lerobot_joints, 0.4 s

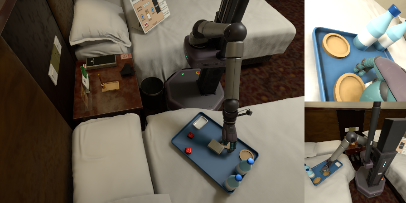R joints -100 62 -9 77 24 4 -12, 15 657 547, -1 2 -100, 7 100 2, 84, tips 15 -3 124, 24 97 125, 6 96 125, -10 41 66, -21 39 60. Torso joints 433. Base. Camera 476 1063 1546, -5 -59 -80, -100 10 -1
{"j1.pos": -99.7, "j2.pos": 61.8, "j3.pos": -9.4, "j4.pos": 77.3, "j5.pos": 24.4, "j6.pos": 3.9, "j7.pos": -11.6, "grip.pos": 87, "thumb_x.pos": 15.0, "thumb_y.pos": -2.5, "thumb_z.pos": 124.2, "index_x.pos": 23.7, "index_y.pos": 96.5, "index_z.pos": 125.4, "middle_x.pos": 6.2, "middle_y.pos": 95.9, "middle_z.pos": 125.4, "ring_x.pos": -9.7, "ring_y.pos": 40.6, "ring_z.pos": 66.4, "little_x.pos": -21.3, "little_y.pos": 39.0, "little_z.pos": 59.7, "t1.pos": 433.0, "forward.pos": 0.0, "left.pos": 0.0, "turn_left.pos": 0.0}

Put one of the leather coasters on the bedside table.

{"j1.pos": -99.8, "j2.pos": 61.8, "j3.pos": -9.5, "j4.pos": 77.2, "j5.pos": 24.4, "j6.pos": 4.0, "j7.pos": -11.4, "grip.pos": 79, "thumb_x.pos": 14.9, "thumb_y.pos": 3.3, "thumb_z.pos": 124.2, "index_x.pos": 23.7, "index_y.pos": 91.5, "index_z.pos": 125.4, "middle_x.pos": 6.1, "middle_y.pos": 91.3, "middle_z.pos": 125.3, "ring_x.pos": -9.8, "ring_y.pos": 40.6, "ring_z.pos": 66.6, "little_x.pos": -21.0, "little_y.pos": 39.1, "little_z.pos": 60.3, "t1.pos": 432.9, "forward.pos": 0.0, "left.pos": 0.0, "turn_left.pos": 0.0}
